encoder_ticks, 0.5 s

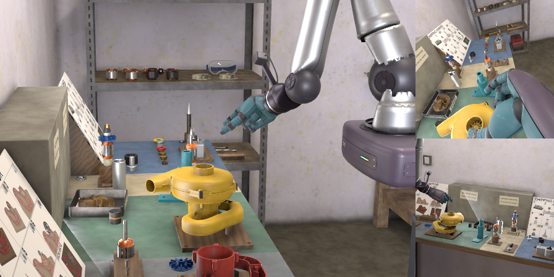R joints 51 27 35 148 48 -63 44, 381 -213 259, 75 -20 -63, -26 -97 0, 47, tips 15 4 124, 15 88 126, 6 43 74, -10 40 66, -21 39 60. Torso joints 832. Base. Camera 684 1329 604, -16 -96 -23, -99 16 1
2632,2350,2444,3727,2593,1332,2548,47,15,4,124,15,88,126,6,43,74,-10,40,66,-21,39,60,832,0,0,2048

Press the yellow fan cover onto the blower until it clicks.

2647,2259,2462,3746,2639,1402,2517,47,15,4,124,15,88,126,6,43,75,-10,40,66,-21,39,60,832,0,0,2048
